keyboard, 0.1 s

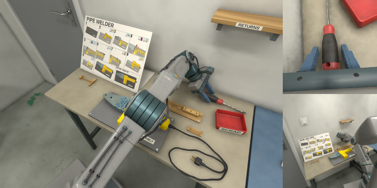R 312 557 483, 62 72 -31, -56 13 -82, 47. Camera 567, -2 74 67, 100 3 0

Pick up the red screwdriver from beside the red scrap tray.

-
